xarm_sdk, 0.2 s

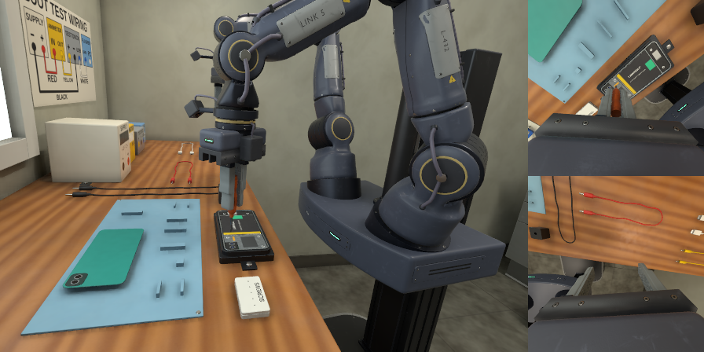R 370 -362 1037, 0 -1 -100, 14 -99 1, 80. L 441 125 910, 0 0 -100, -81 -58 0, 13. Camera 550 571 1085, -33 -90 -27, -94 32 7
right.set_servo_cartesian([370.0, -361.7, 1036.8, 179.5, -0.2, 8.2])
right.set_gripper_position(618)
left.set_servo_cartesian([441.4, 125.4, 910.0, 179.7, 0.1, -54.4])
left.set_gripper_position(104)

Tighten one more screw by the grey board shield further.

right.set_servo_cartesian([369.9, -361.9, 1036.8, 179.5, -0.2, 8.2])
left.set_servo_cartesian([444.1, 123.4, 907.4, 180.0, 0.1, -32.5])
left.set_gripper_position(3)
